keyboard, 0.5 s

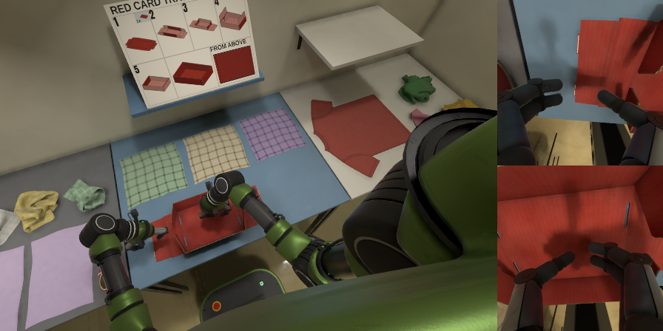R -125 894 302, 0 100 0, 93 0 36, 19, tips 0 -16 140, 12 20 141, -12 21 143. L -355 884 196, -3 100 -2, 93 4 36, 46, tips 0 32 130, 12 -31 130, -12 -31 130. Base. Camera 939, 0 86 50, 100 0 0

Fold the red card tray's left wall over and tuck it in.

R> a1 r5 z15 thumb 0 -11 -10 index 0 6 -8 middle 0 6 -12 L> a2 w2 i1 l1
